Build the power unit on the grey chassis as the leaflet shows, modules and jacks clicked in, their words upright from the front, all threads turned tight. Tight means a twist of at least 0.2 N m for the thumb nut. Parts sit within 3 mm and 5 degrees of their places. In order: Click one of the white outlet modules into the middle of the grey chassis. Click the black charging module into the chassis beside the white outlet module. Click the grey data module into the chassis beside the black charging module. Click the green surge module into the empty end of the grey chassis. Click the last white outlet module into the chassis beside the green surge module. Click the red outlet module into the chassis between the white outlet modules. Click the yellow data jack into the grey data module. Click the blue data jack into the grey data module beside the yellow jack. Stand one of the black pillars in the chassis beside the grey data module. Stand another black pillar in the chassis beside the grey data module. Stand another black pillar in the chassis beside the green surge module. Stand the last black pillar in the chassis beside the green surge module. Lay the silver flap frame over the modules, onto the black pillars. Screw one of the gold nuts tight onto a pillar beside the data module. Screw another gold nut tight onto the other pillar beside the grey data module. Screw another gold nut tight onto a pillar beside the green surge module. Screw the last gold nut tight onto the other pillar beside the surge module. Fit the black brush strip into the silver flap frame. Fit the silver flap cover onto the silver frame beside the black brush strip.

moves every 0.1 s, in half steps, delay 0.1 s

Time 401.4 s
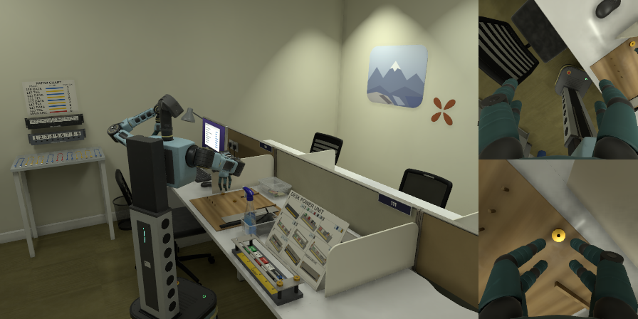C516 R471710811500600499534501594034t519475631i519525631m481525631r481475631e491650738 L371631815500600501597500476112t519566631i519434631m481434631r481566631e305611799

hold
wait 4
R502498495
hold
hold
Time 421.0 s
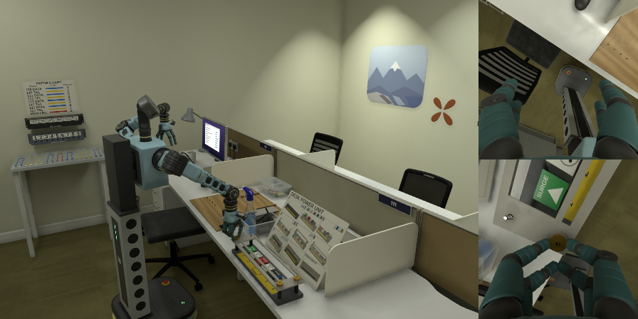C516 R489703635505600499439502421018t518483631i519517630m481506627r481493627e432603607 L377631818500600501583500445112t519566631i519434631m481434631r481566631e309611825

R497504497500486500500t500497500i500502500m500504500r500496500
R496502495501476502500t500496500i500504500m500505500r500495500
R495500491501456502500t500494500i500506500m500511502r500489502
R495498487500432500500i500508501m500512503r500488503
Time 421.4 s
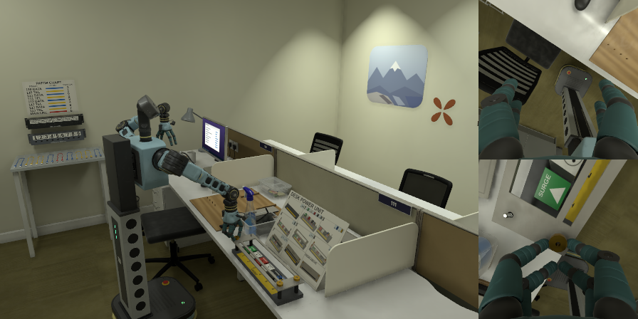C516 R489704635505600499444502417023t518480631i519519630m481509627r481490627e432603607 L377631818500600501583500445112t519566631i519434631m481434631r481566631e309611825

R497498482500398500500t500498500m500511503r500490503
R500496477500370500500
R503498473500350500500m500504501r500496501e487506494
R504498473500342500500i500499500m500503501e489512494
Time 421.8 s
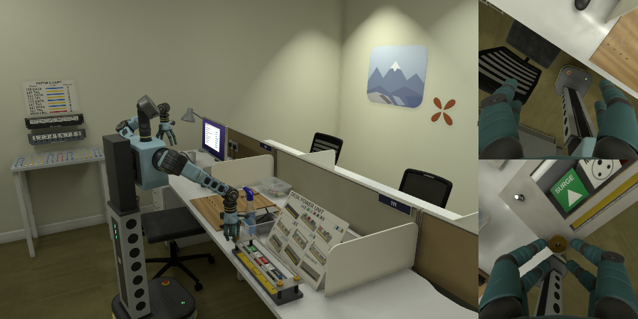C516 R488703633504600501486501401034t518476631i519526631m481521630r481479630e430603607 L377631818500600501583500445112t519566631i519434631m481434631r481566631e309611825

R510498475500338500500i500497500e495518493
R515498479500338500500
R519498484500338500500
R521500488500338500500
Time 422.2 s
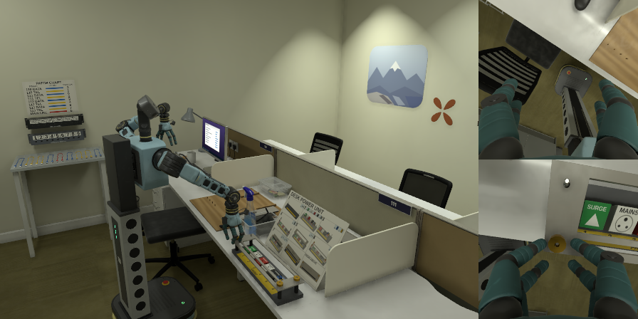C516 R490703629502600504565502424033t518476631i519525631m481523631r481477631e429605606 L377631818500600501583500445112t519566631i519434631m481434631r481566631e309611825

R523500493500336500500
R525500497500336500500
R525500503500336500500e522524502
R523500508500338500500e523522504
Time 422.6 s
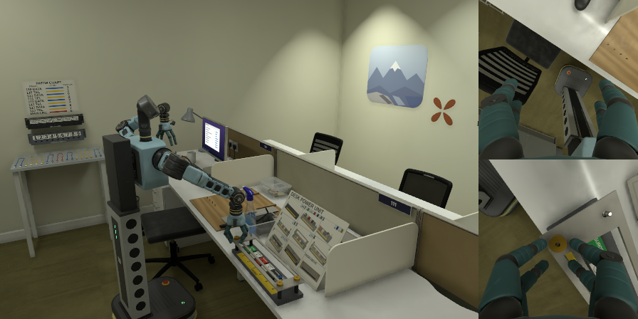C516 R493703627498600504600502501032t518476631i519524631m481523631r481477631e432607607 L377631818500600501583500445112t519566631i519434631m481434631r481566631e309611825

R521500515500338500500e523524504
R516500519500338500500
R511498524500336500500
R506498526500336500500
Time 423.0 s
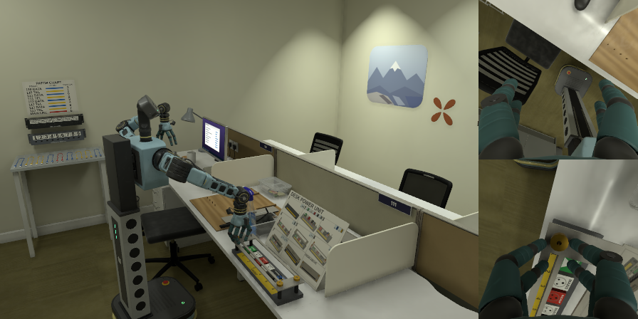C516 R497703629496600501564502577032t518476631i519524631m481522631r481477631e436611607 L377631818500600501583501445112t519566631i519434631m481434631r481566631e309611825

R500498528500336500500m500503500
R495500526500338500500
R490500523500338500500e497502499
R485500521500338500500e492500497
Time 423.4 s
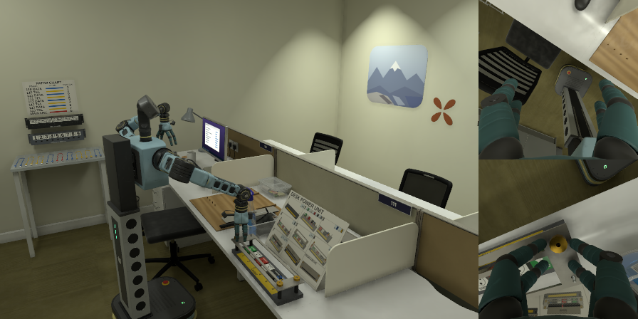C516 R498703633496600498481502598032t518476631i519524631m481523631r481477631e438612608 L377631818500600501583500445112t519566631i519434631m481434631r481566631e309611825

R481498518500338500500m500501501e487500494
R476498516500338500500
R474498510500338500500m500499500
R474500504500342500500
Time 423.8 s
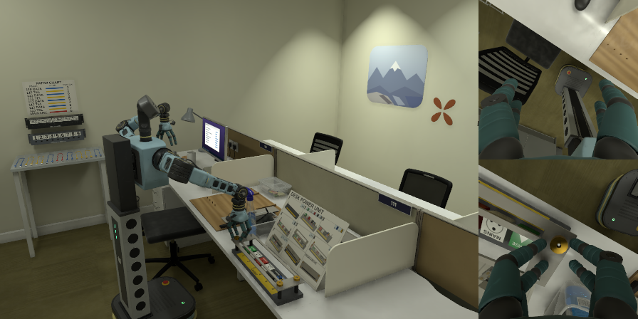C516 R495703636499600496413501549032t518476631i519524631m481524631r481477631e436611607 L377631818500600501583501445112t519566631i519434631m481434631r481566631e309611825

R476500499500364500500
R480500497500392500500
R488498496500432500500
R493498498
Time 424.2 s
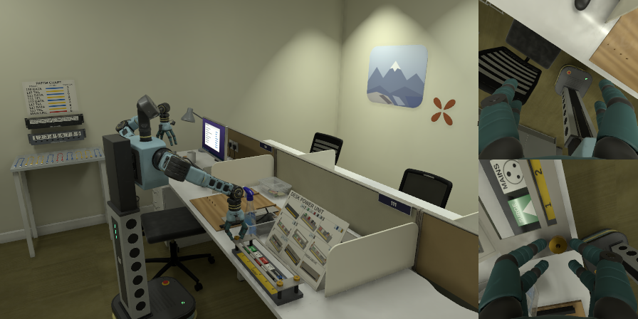C516 R492703636502600496403501475032t518476631i519524631m481524631r481477631e433609607 L377631818500600501583501445112t519566631i519434631m481434631r481566631e309611825

hold
hold
hold
hold
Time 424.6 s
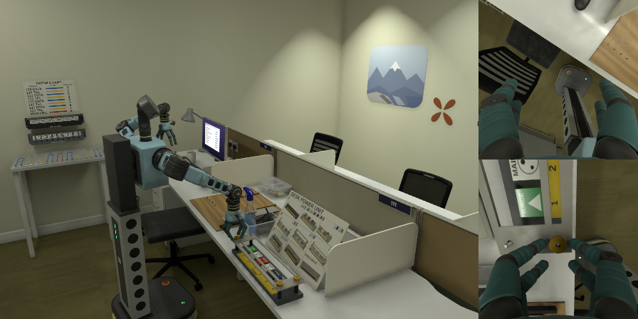C516 R491703636503600497408501460032t518476631i519524631m481524631r481477631e433608606 L377631818500600501583500445112t519566631i519434631m481434631r481566631e309611825

R498500501502502499500t500505500i500495500m500495500r500504500
R500500500502506499500
R500500500500512500500t500505500i500495500r500504500
R503498501500524500500t500505500i500495500m500495500r500504500
R505498502500544500500t500501500i500499500r500504500e507510502
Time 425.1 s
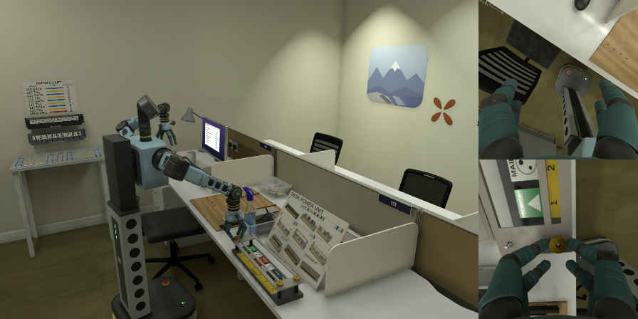C516 R491703636503600497407502464023t518481631i519520631m481519631r481481631e433608606 L377631818500600501583500445112t519566631i519434631m481434631r481566631e309611825

R510498503500570500500m500496500r500504500
R515500501500602500500t500505498i500492497m500495498r500505498
R519500499500630500500t500510497i500485495m500490496r500510496
R521500494500648500500t500513495i500480492m500485493r500515493
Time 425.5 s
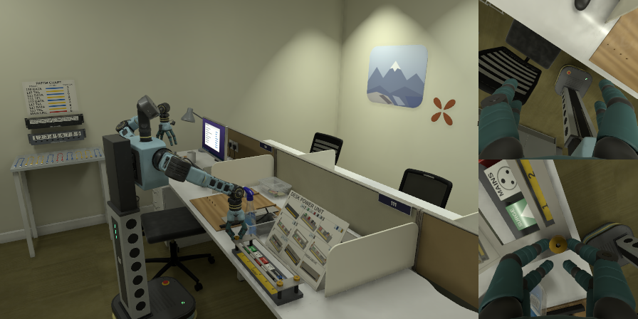C516 R493703637501600496400501501020t518482631i519518631m481514630r481486630e434610607 L377631818500600501583500445112t519566631i519434631m481434631r481566631e309611825

R522498489500658500500r500512495e519512505
R519498484500662500500t500513496r500508497e514514503
R515498479500662500500t500512496m500494498e509514501
R510498477498662501500
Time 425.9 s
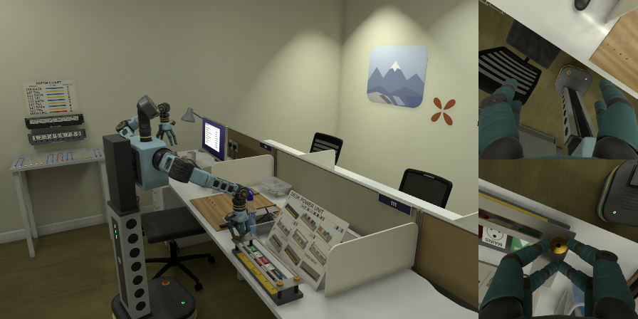C516 R497703635498600497434501575018t518483631i519518631m481506627r481494627e437611608 L377631818500600501583500445112t519566631i519434631m481434631r481566631e309611825

R505500474498662501500
R501498474498664501500
R496498474499664498500
R490498474499664498500
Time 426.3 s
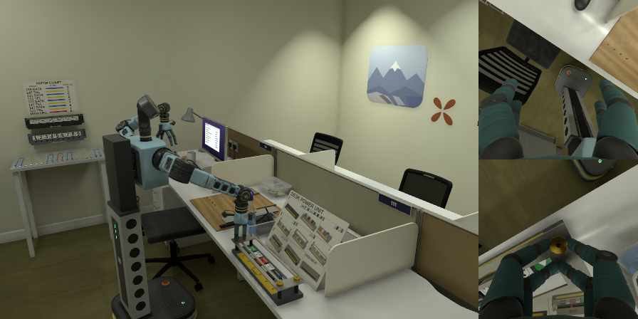C516 R498704631495600499515502599018t518483631i519518631m481506627r481494627e438612608 L377631818500600501583501445112t519566631i519434631m481434631r481566631e309611825

R484498476499662498500e478492493
R480498482500662500500
R477500485500662500500
R475500490500662500500
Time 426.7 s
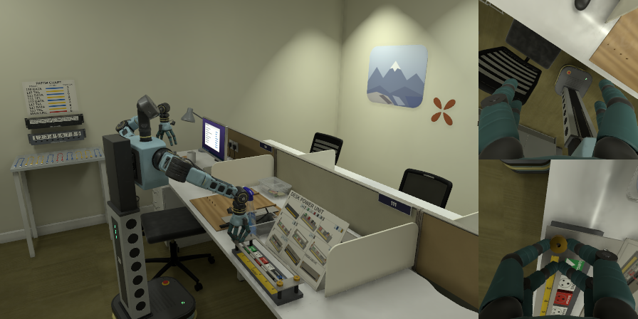C516 R495703628497600502585502552018t518483631i519518631m481506627r481494627e435610607 L377631818500600501583500445112t519566631i519434631m481434631r481566631e309611825

R474500495500664500500
R473498502500664500500
R474498506502664499500e478482498
R476500511502662499500
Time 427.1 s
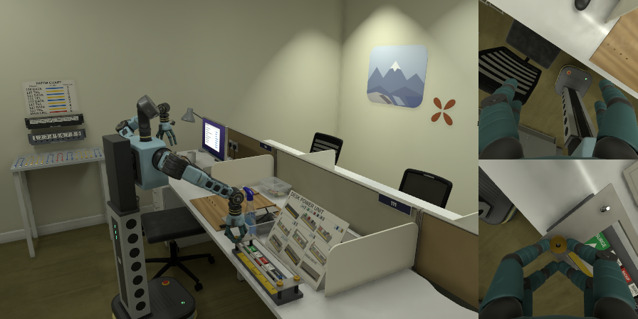C516 R492704628500600504595502468018t518483631i519517631m481506627r481494627e431607606 L377631818500600501583500445112t519566631i519434631m481434631r481566631e309611825

R481500516502662499500
R484500519500662500500
R489500521500664500500
R494500524500664500500e508492505
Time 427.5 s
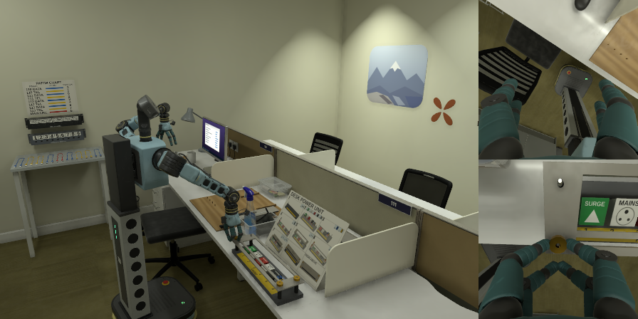C516 R489704630503600503537501407018t518483631i519517631m481506627r481494627e429604606 L377631818500600501583500445112t519566631i519434631m481434631r481566631e309611825

R499500524502660499500e510500503
R502500521502638499500
R504500516502608499500
R504500509500568500500
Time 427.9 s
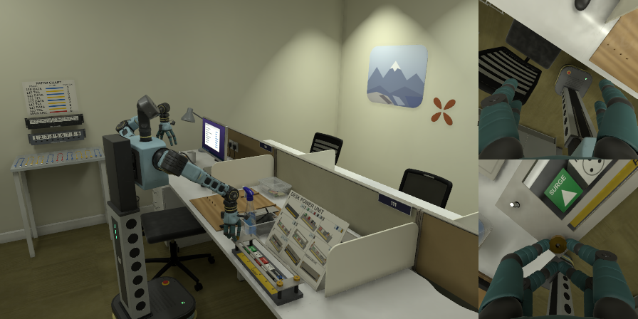C516 R489704634505600500458502409018t518483631i519517631m481506627r481494627e431603607 L377631818500600501583500445112t519566631i519434631m481434631r481566631e309611825

hold
hold
hold
hold
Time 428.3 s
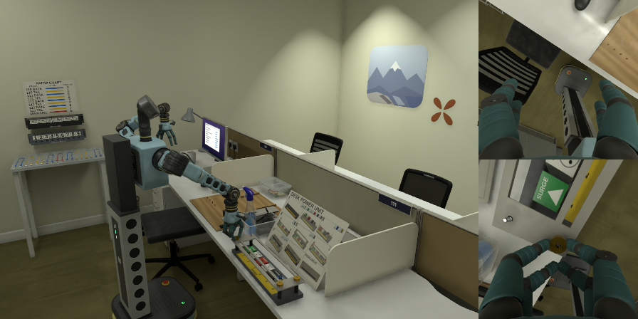C516 R490704635504600499439502421018t518483631i519517631m481506627r481494627e432604607 L377631818500600501583500445112t519566631i519434631m481434631r481566631e309611825

hold
R497498499500498500500t501510497i499486495m500495498r500504498
R497498499500496500500t500503499i500495498m500498499r500501499
R497500497500488500500t500499500i500501500m500501500r500499500
R496500495500478500500t500497500i500503500m500503500r500497500
R495500491500456500500t500495500i500505500m500505500r500495500
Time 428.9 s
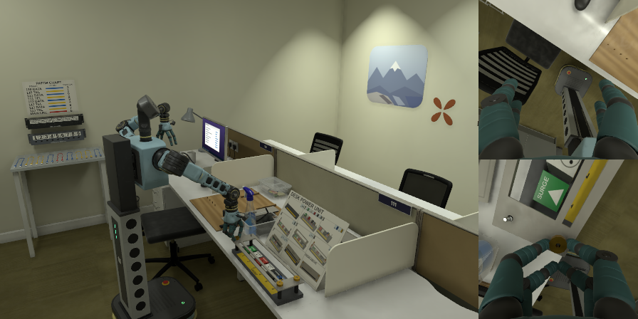C516 R489704635504600499440501420020t518482631i519518631m481506627r481492627e432603607 L377631818500600501583500445112t519566631i519434631m481434631r481566631e309611825

R493500488500430500500t500494500i500507500m500512502r500489502
R493498483500398500500t500496500i500507500m500513503r500488503
R496498478502372499500t500499500i500506500m500511503r500490503
R500498477502356499500i500505500m500507502r500493502e484510493
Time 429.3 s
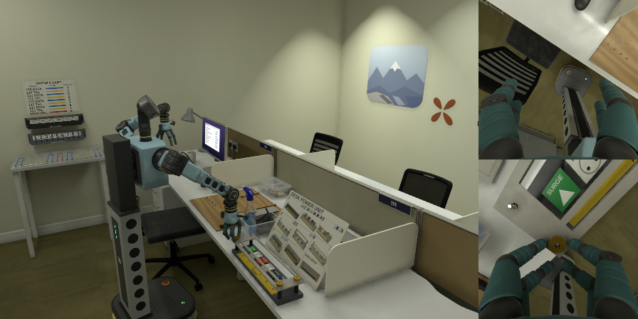C516 R489704633504600500468501405032t518476631i519523631m481516629r481484629e431603607 L377631818500600501583500445112t519566631i519434631m481434631r481566631e309611825

R503498475500346500500i500499500m500504501
R508500477500344500500i500497500
R514500480500342500500
R517500483500342500500m500501500
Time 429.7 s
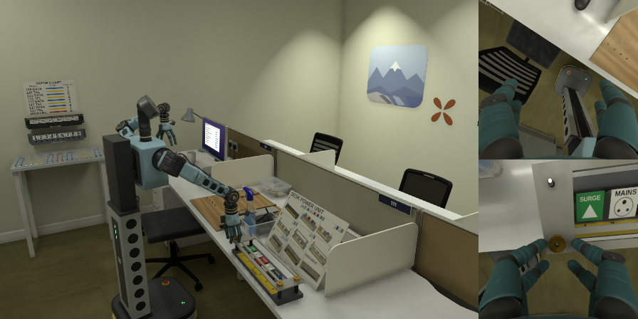C516 R489703630503600503545502411033t518476631i519526631m481522631r481478631e429604606 L377631818500600501583500445112t519566631i519434631m481434631r481566631e309611825

R520498486500342500500
R523498493500342500500
R525500499500342500500m500503501e520524501
R525500503500342500500m500503501e522526502 L500500500
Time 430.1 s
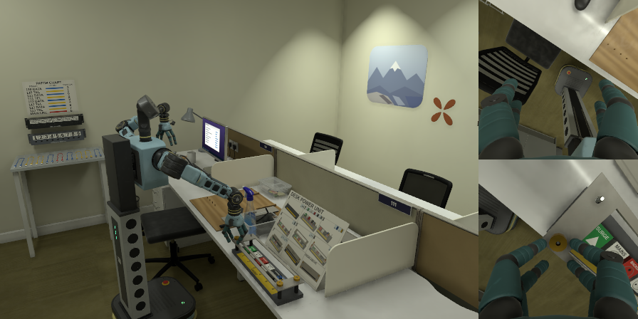C516 R492703627499600504596502474031t518476631i519524631m481522630r481477631e431606606 L377631818500600501583500445112t519566631i519434631m481434631r481566631e309611825

R524500506500342500500e522526502
R522500513500342500500
R517500517500342500500
R512500521500342500500m500501500
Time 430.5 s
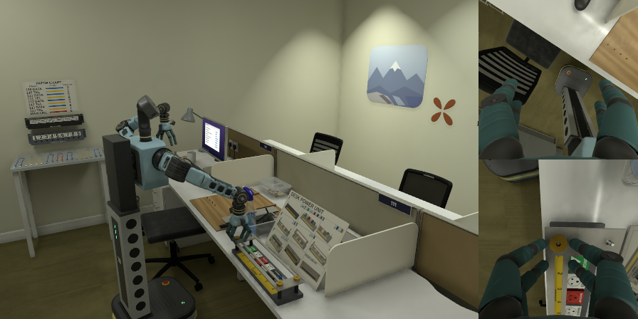C516 R496703628496600502584502555031t518476631i519524631m481523631r481477631e435610607 L377631818500600501583500445112t519566631i519434631m481434631r481566631e309611825

R507500529502340499500
R500500528500340500500
R498500529500342500500m500505501
R492500524500342500500e500502500
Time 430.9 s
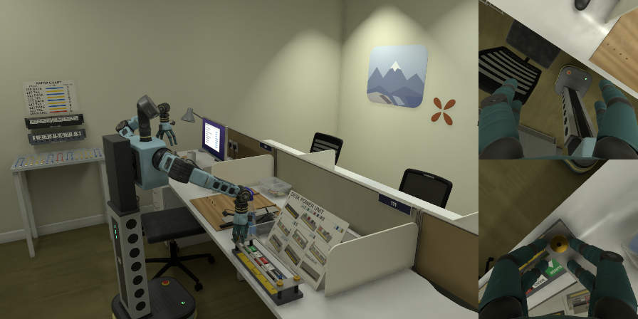C516 R498703631496600499514502599031t518476631i519524631m481522630r481477631e438611608 L377631818500600501583500445112t519566631i519434631m481434631r481566631e309611825

R489500521500342500500m500504501e495502498
R484500519500342500500e490500495
R481500516499342498500m500501501e485492495
R475500512500342500500m500499500e483488496
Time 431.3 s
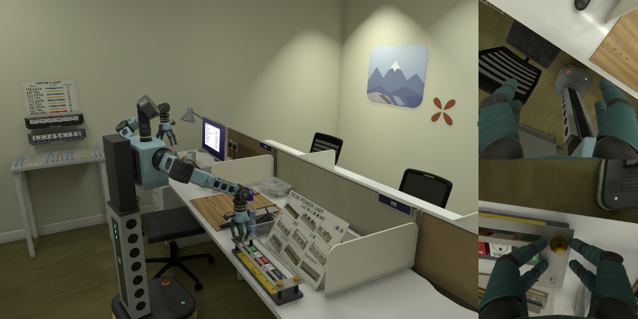C516 R497703635498600496435502576031t518476631i519524631m481525631r481477631e437612608 L377631818500600501583501445112t519566631i519434631m481434631r481566631e309611825

R473500508500346500500e478490493
R475500503500368500500
R481500501500396500500r500500501
R489500498500434500500m500499500
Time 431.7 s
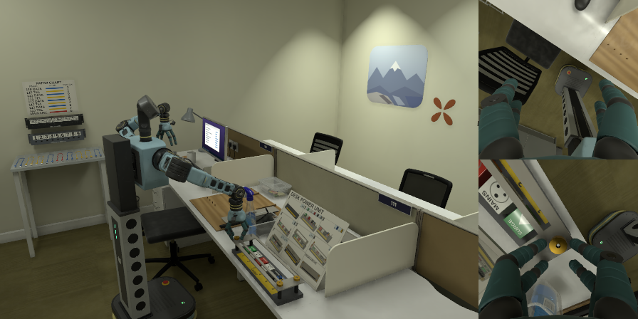C516 R493704636502600496400502505031t518476631i519524631m481524631r481477631e435610607 L377631818500600501583500445112t519566631i519434631m481434631r481566631e309611825

R493498498
R496498500500486500500
hold
Rr500500499
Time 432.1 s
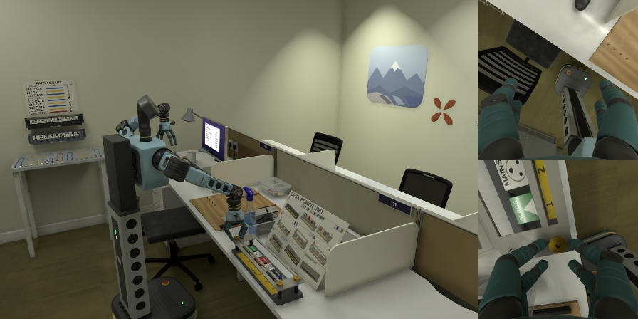C516 R492704636503600497403502476031t518476631i519524631m481524631r481476632e433609606 L377631818500600501583501445112t519566631i519434631m481434631r481566631e309611825

hold
Rt500505500i500496501m500495500r500506500
R500500500500502500500i500496500r500505500
R500500500500506500500t500505500i500495500m500495500r500505500
R502500499500514500500t500506500i500494500m500495500r500505500
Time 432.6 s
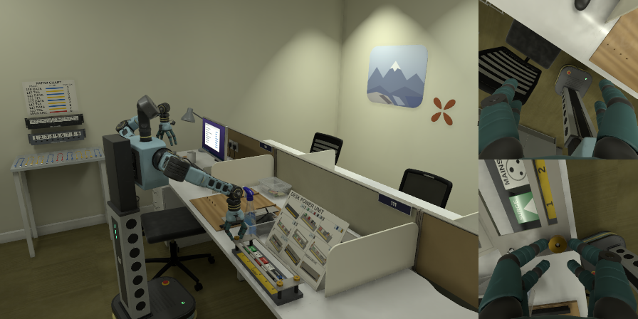C516 R492703636503600497403502476026t518480631i519521631m481521631r481480631e433609606 L377631818500600501583500445112t519566631i519434631m481434631r481566631e309611825

R502498499500524500500t500502499i500497499m500497499r500503499
R506500500500544500500t500505498i500491497m500493497r500507497
R511500500500568500500t500505497m500493497r500507497
R514500499500600500500t500508498i500490497m500492498r500508498
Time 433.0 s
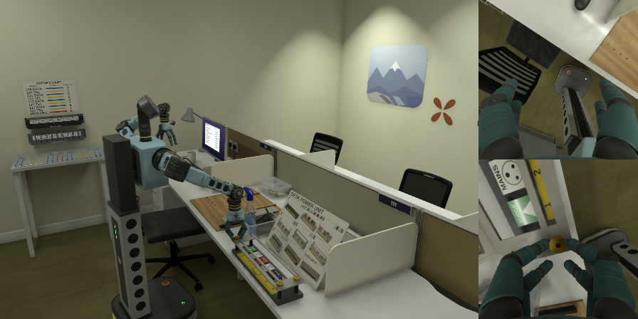C516 R493704636502600496401502487021t518482631i519519631m481516630r481485630e434610607 L377631818500600501583500445112t519566631i519434631m481434631r481566631e309611825

R519498495500628500500t500508498i500489497m500493498r500507498
R520498490500646500500t501508498i500488496m500494498r500506498e517514504
R518498486500654500500t501509497i500486495m500494498r500506498e514514503
R516498481499656498500t500510496i500484494m500495498r500505498e510510503
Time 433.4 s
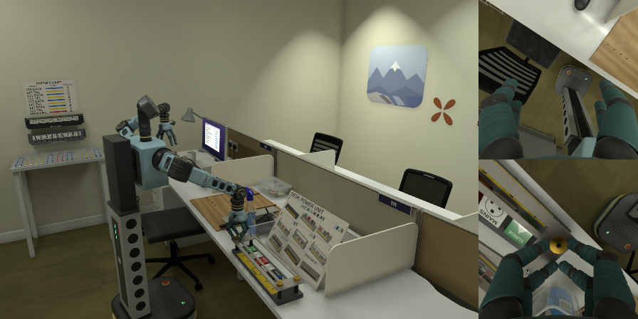C516 R495704636499600496411501545019t518483631i519518631m481508628r481493628e437611607 L377631818500600501583500445112t519566631i519434631m481434631r481566631e309611825

R513500478499658498500t500511496i500483493m500494497r500506497e507508502
R508500476500658500500i500481493m500493497r500507497
R503500475500658500500
R498498473500658500500
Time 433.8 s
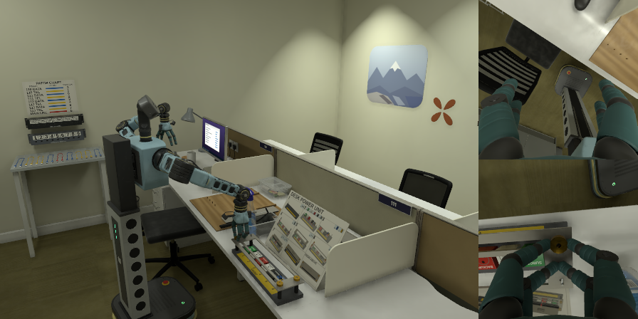C516 R498704633497600497474502597018t518484631i519518631m481506627r481494627e438612608 L377631818500600501583500445112t519566631i519434631m481434631r481566631e309611825

R492498475498658501500
R487500477500658500500
R483500479500658500500e478490493
R480500482500658500500
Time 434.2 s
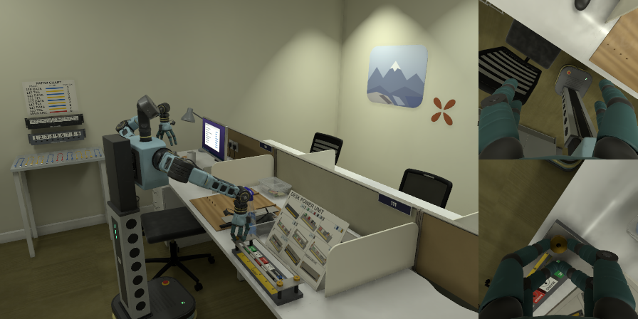C516 R497704629495600501555502584018t518483631i519518631m481506627r481494627e437611607 L377631818500600501583500445112t519566631i519434631m481434631r481566631e309611825

R477500485500658500500
R475500490500658500500
R473500496500658500500
R475500501500658500500e478480498
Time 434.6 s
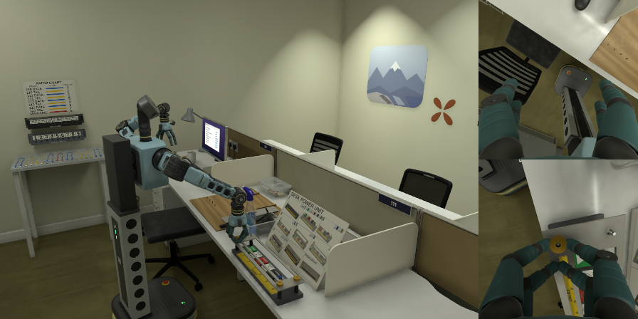C516 R494704627498600504599501514018t519483631i519517631m481506628r481494627e433608606 L377631818500600501583500445112t519566631i519434631m481434631r481566631e309611825

R475500508501658502500t500513496e482484498
R478500511501658502500
R481500516501658502500
R484500519500658500500
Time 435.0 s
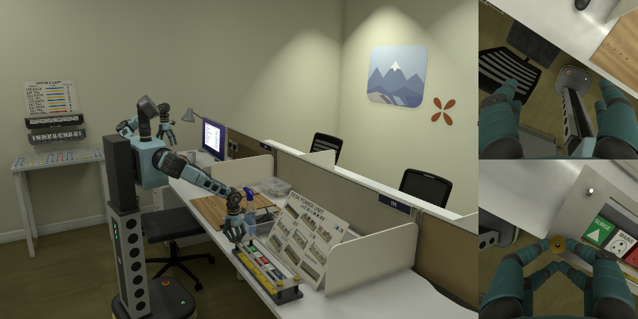C516 R490704628501600504576502435018t519483631i519517631m481506628r481494627e430605606 L377631818500600501583500445112t519566631i519434631m481434631r481566631e309611825

R489500521500658500500
R494500524500658500500e506492504
R500500523500654500500e512500504
R504500520500632500500e511506502
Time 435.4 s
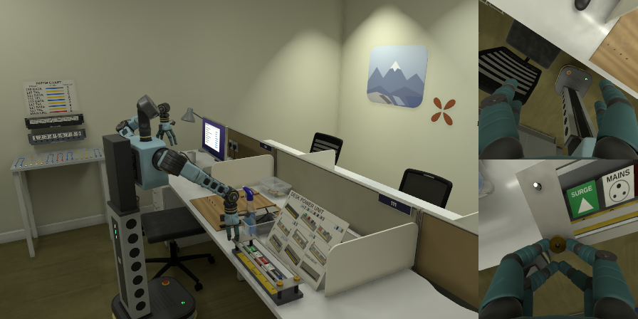C516 R489704632504600502502502400018t518482631i519517631m481506628r481494627e430603607 L377631818500600501583500445112t519566631i519434631m481434631r481566631e309611825

R504500516500606500500
R504500509500568500500
hold
R498500501
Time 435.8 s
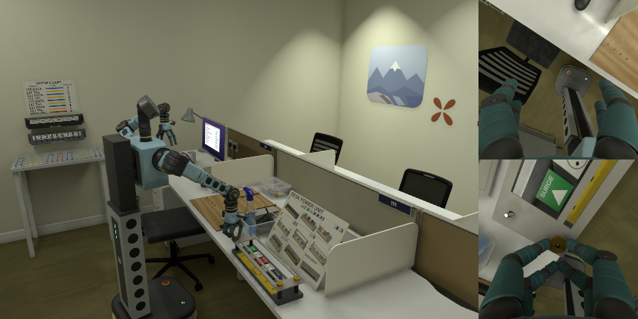C516 R489704635504600499443501418018t518483631i519517631m481506628r481494627e432604607 L377631818500600501583500445112t519566631i519434631m481434631r481566631e309611825

hold
hold
hold
R497500499500498500500t500510496i500487495m500495497r500505497
R497500499500494500500t500503499i500496499m500498499r500502499
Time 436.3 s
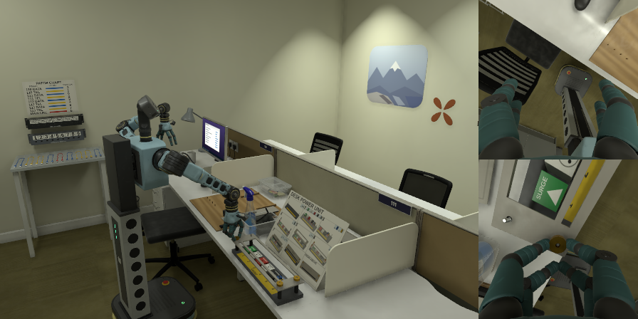C516 R490704635504600499438501421018t518483631i519517631m481506628r481494627e432604607 L377631818500600501583500445112t519566631i519434631m481434631r481566631e309611825

R497500497502488499500t500499500i500501500m500501500r500499500
R496500495502476499500t500497500i500503500m500503500r500497500
R495500491502456499500t500495500i500505500m500505500r500495500
R494500490500432500500t500494500i500508500m500511502r500488502
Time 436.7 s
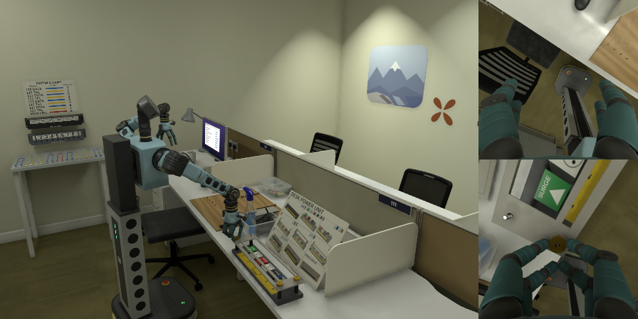C516 R489704634504600499445502417023t518480631i519519631m481508628r481492628e432603607 L377631818500600501583500445112t519566631i519434631m481434631r481566631e309611825

R493500483500400500500t500496500i500509500m500512503r500487503
R496500478499374498500t500499500i500508501m500511503r500489503
R499500475499356498500r500493502e487506494
R503500475500346500500i500504501m500504501e491512493
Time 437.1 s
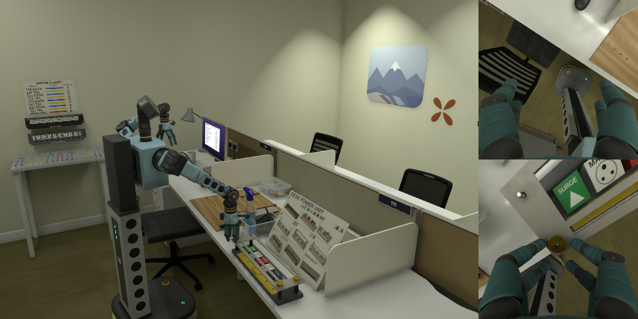C516 R489704632504600501494502400034t518476632i519526631m481520630r481480630e430603607 L377631818500600501583500445112t519566631i519434631m481434631r481566631e309611825

R508500476500344500500i500503500
R514502480500342500500i500502500
R519502482500342500500i500499500m500501500r500499500
R521500488500342500500i500496500
